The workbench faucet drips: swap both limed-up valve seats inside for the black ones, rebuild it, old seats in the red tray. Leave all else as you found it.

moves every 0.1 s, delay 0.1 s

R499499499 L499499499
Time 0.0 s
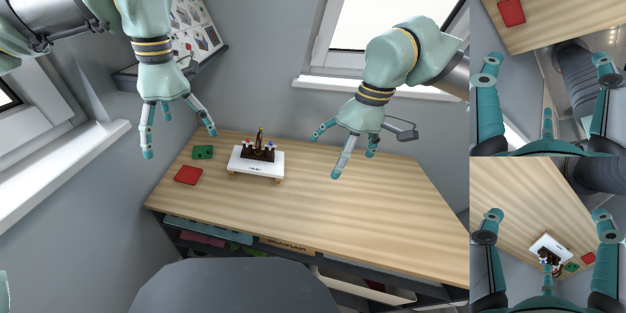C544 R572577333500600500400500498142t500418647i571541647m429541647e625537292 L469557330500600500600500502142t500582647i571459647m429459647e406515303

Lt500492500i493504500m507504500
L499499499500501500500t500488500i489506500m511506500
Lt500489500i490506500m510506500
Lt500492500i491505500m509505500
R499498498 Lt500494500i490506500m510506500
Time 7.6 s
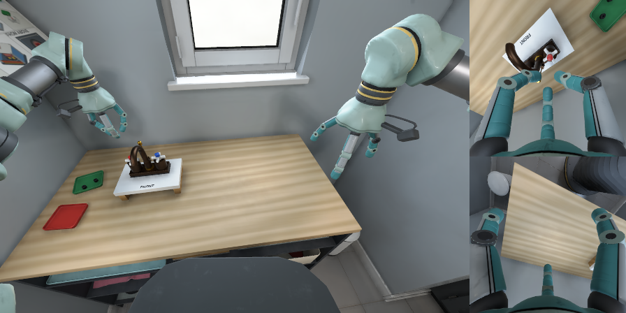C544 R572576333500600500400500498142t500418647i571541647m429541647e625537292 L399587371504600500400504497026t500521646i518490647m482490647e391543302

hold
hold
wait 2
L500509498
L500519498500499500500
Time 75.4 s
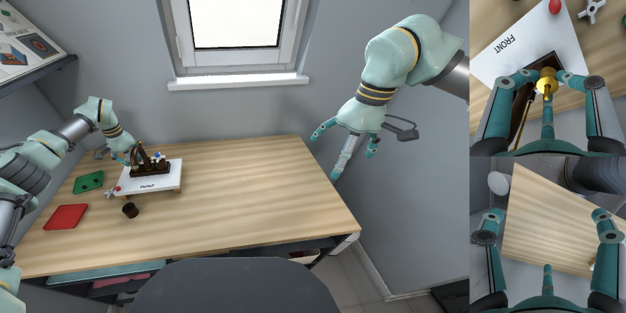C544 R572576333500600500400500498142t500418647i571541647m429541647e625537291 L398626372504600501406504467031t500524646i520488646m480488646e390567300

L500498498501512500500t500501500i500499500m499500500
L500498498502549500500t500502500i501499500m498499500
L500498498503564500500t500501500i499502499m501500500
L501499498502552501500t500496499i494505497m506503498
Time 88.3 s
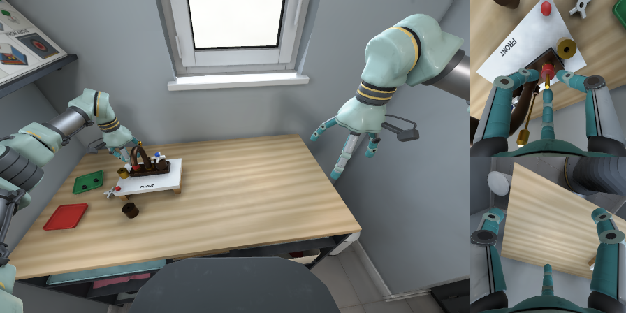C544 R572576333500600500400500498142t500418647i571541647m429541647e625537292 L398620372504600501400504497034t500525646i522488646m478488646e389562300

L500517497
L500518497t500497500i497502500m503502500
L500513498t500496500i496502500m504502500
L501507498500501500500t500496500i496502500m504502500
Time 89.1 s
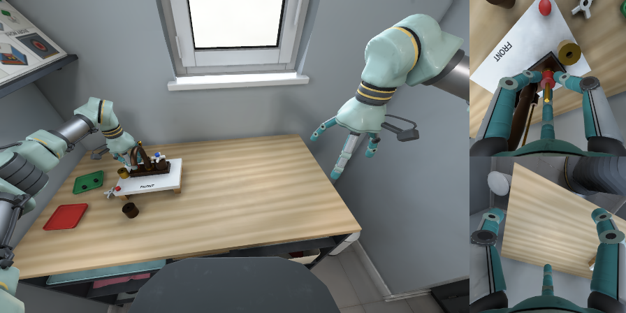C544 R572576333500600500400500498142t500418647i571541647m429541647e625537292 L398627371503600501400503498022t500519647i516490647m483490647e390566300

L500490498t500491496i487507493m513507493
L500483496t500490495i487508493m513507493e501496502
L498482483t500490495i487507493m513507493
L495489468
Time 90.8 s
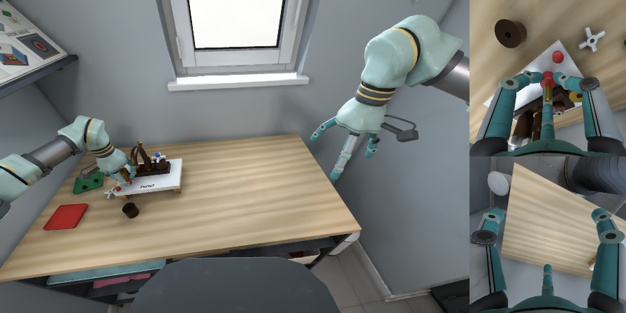C544 R572577333500600500400500498142t500418647i571541647m429541647e625537292 L395634355504600500400504499019t500518646i515491646m485491646e377572286

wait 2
L501502499500500501500
L501506499500500502500t500493497i490506495m509506495
Lt500498499i497502499m503502499
L501504499500501501500t500501500i501500500m499500500
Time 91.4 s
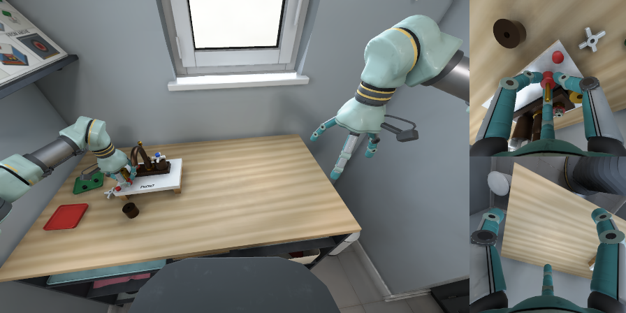C544 R572577333500600500400500498142t500418647i571541647m429541647e625537292 L395635355502600500400502499020t500518646i515491646m484491646e378572286

Lt500502500i502499500m498499500
L501498498500502500500t500503500i503498500m497498500
L501490498t500503500i503498500m497498500
L500480498i503498500
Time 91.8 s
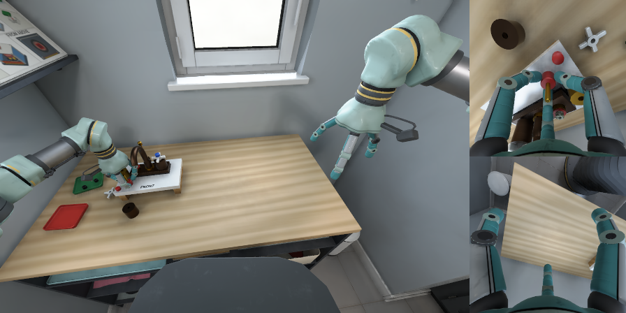C544 R572577333500600500400500498142t500418647i571541647m429541647e625537292 L395635355502600500400502501027t500522646i518490646m481489646e378572286

L500468499t500502500i503498500m498499500
L500460499t500502500m498499500
L501456499
L501454498
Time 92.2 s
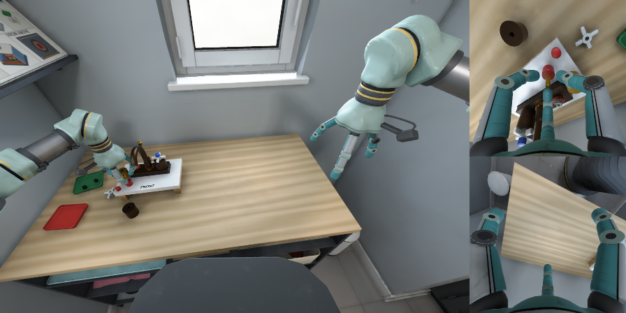C544 R572577333500600500400500498142t500418647i571541647m429541647e625537292 L395625355502600500400502501032t500524646i521488646m479488646e377567286

L501453498
L500453499
L500452499
L501453499500502500500t500497500i497502500m503501500
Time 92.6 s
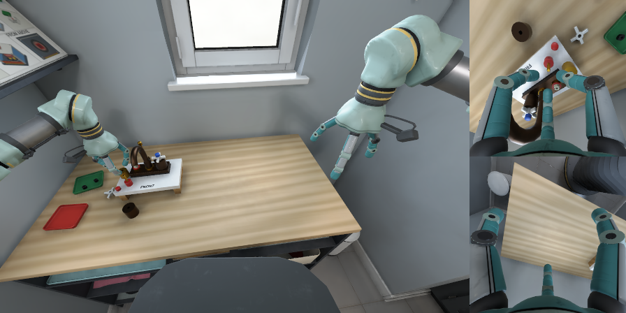C544 R572577333500600500400500498142t500418647i571541647m429541647e625537292 L395611355502600500400502501033t500524646i521488646m479488646e376560287

L505454501500511500500t500499500i497502499m502501499
L509457504500523500500t500494498i492505497m508504497
L515463509499539500500t500500501i499500500m501500500
L519470512499552500500t500496499i495503498m505503498
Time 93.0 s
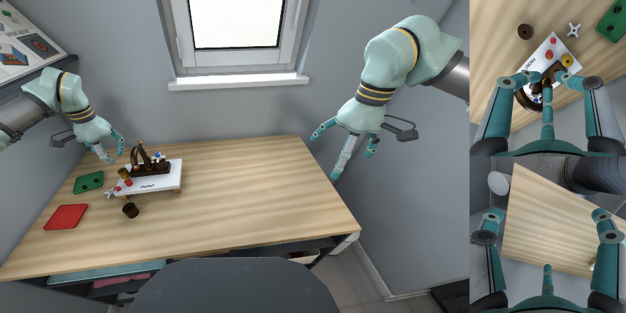C544 R572577333500600500400500498142t500418647i571541647m429541647e626537292 L397600356502600500401502514023t500521645i516491645m483490645e377554288

L522477514500560500500t500501501i502499502m498499502
L523482515500564500500t500497499i497502499m503502499
L523488515500566500500t500502501i503498502m497498502
L523492515500567500500t500501501m498499501
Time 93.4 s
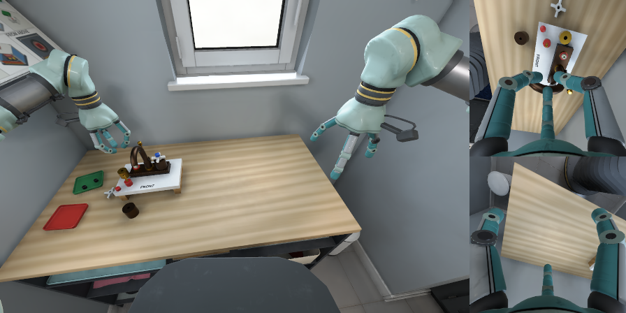C544 R572577333500600500400500498142t500418647i571541647m429541647e625537292 L403593361502600498427503568021t500519646i515491645m484491645e382546293

L523496515500567500500
L523498515500567500500
L523500515500567500500
L523501515500567500500
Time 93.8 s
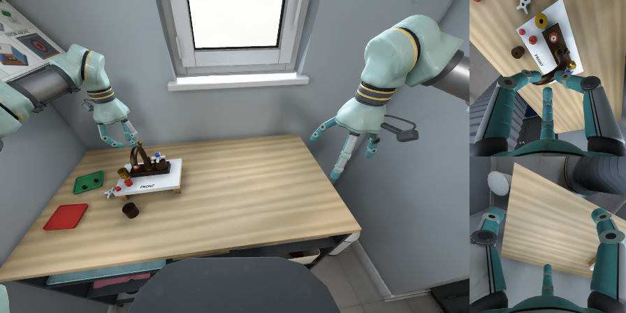C544 R572577333500600500400500498142t500418647i571541647m429541647e625537292 L410592366500600497496503600026t500521647i518490647m482489646e390541300

L523502515500567500500
L524503515500567500500
L523503515500567500500
L522505515500566500500
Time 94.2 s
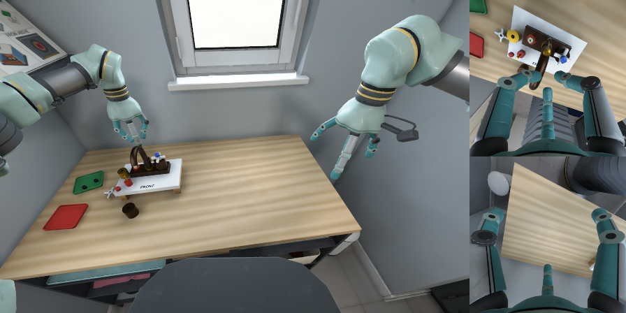C544 R572577333500600500400500498142t500418647i571541647m429541647e625537292 L416593371498600497554503584026t500521647i518489647m482489646e395539304

L520511513500560500500
L517520511500550500500
L512531506501534500500e510520510
L506538503e505527508
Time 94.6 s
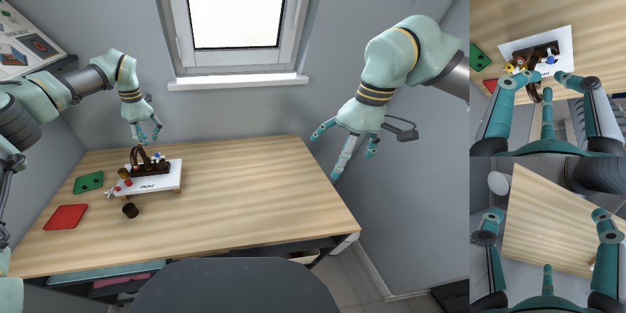C544 R572577333500600500400500498142t500418647i571541647m429541647e625537292 L422598375496600499594504534026t500521647i518489647m482489646e402540309

L503539500e501528504
L500534499e501525503
L499522498500501500500
L500512498
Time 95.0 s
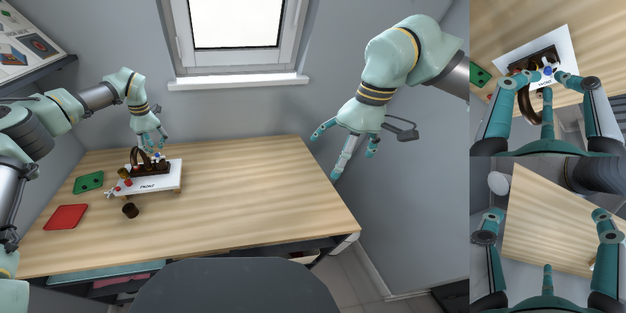C544 R572577333500600500400500498142t500418647i571541647m429541647e625537291 L423609376497600500596503527026t500521647i518489647m482489646e401547309

L500504498
hold
hold
hold
hold
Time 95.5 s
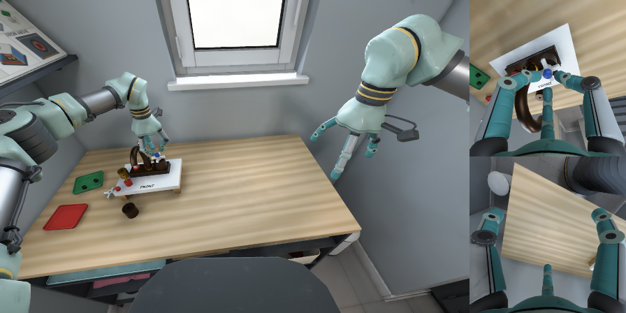C544 R572577333500600500400500498142t500418647i571541647m429541647e625537291 L423611376496600499596504527026t500521647i518489647m482489646e401548309

L499506498
L499512498
L499517498
L499518499t500496500i496502500m503502501
L500513499t500495500i496503500
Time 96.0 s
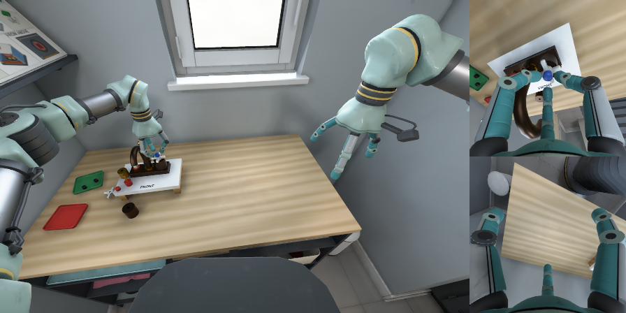C544 R572577333500600500400500498142t500418647i571541647m429541647e625537292 L423614376496600499596504527026t500521647i518490647m482489646e401550309

L500507499t500495500i496503500m504503500
L500502499501501500500t500495500i495503500m505503500
L500500498t500495498i493504497m507504497
L499500498500502500500t500486492i481511488m519511488
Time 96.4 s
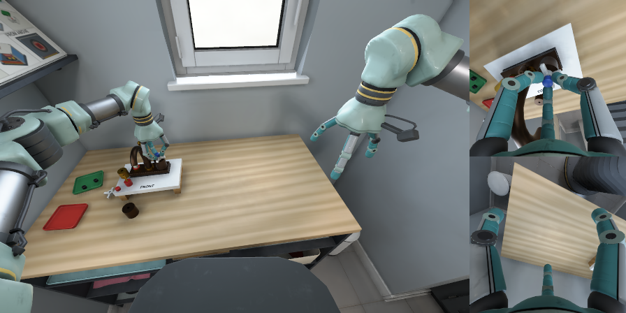C544 R572577333500600500400500498142t500418647i571541647m429541647e625537292 L423617376497600500596504527015t500515647i514492647m486492647e401551309

Lt500478486i472516478m528516478
L499499499500502500500t500481489i476514482m525514482
L500497498500502500500t500478487i472516478m529517478
L500492498t500478486i471516477m529517476
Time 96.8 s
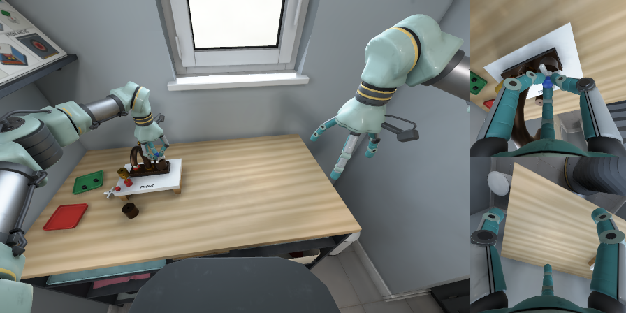C544 R572577333500600500400500498142t500418647i571541647m429541647e625537291 L423617376497600499597503525011t500513645i512494646m488493646e401552309

L500485498
L500479498
L500474498
L500479497
